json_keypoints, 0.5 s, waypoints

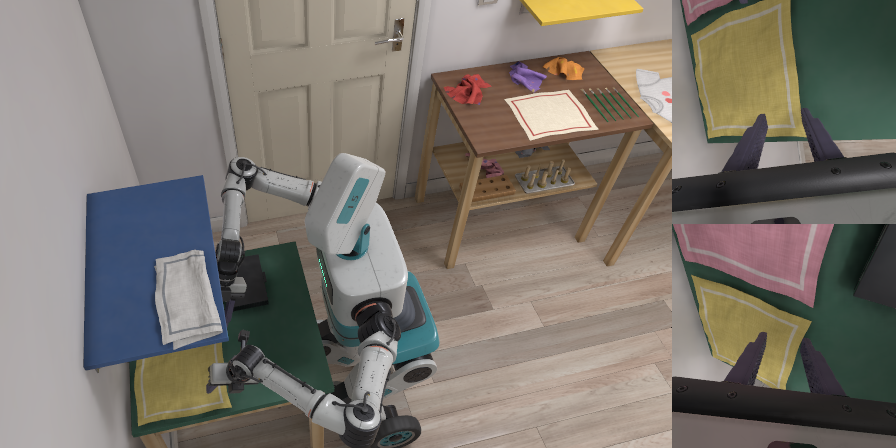R 488 45 857, 33 37 -87, -93 -1 -36, 52. L 488 233 857, 35 -26 -90, -93 0 -36, 52. Base. Camera 378 1025 2419, -16 -63 -76, -97 24 1
{"right": {"points": [448.2, 0.3, 960.6, 521.9, 45.2, 869.8, 454.5, 44.6, 843.5]}, "left": {"points": [446.6, 264.0, 965.6, 454.8, 233.5, 844.3, 522.1, 233.2, 870.4]}, "base": [0.0, 0.0, 0.000]}

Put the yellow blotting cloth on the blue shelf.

{"right": {"points": [592.3, 0.6, 946.0, 631.9, 45.1, 835.7, 559.6, 45.0, 833.5]}, "left": {"points": [597.6, 265.0, 950.5, 564.9, 234.6, 833.4, 637.1, 234.4, 835.6]}, "base": [-0.1, 0.0, 0.000]}
